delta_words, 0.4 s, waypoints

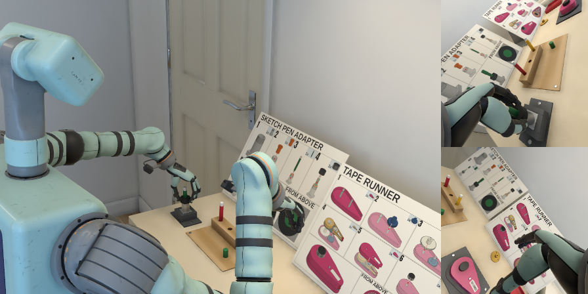R 131 627 1020, 0 100 0, 75 0 66, 81, tips 13 -10 103, 18 89 104, 3 90 105. L -104 781 1477, 0 100 0, -100 0 5, 25, tips 13 -20 104, 21 -58 105, 5 -59 105. Camera 851, 0 38 92, 100 0 0

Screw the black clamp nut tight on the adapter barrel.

R left 1t500500500 L left 1 away 2 ccw 18 tipleft 1 open 13t499508500i500491500m500493500
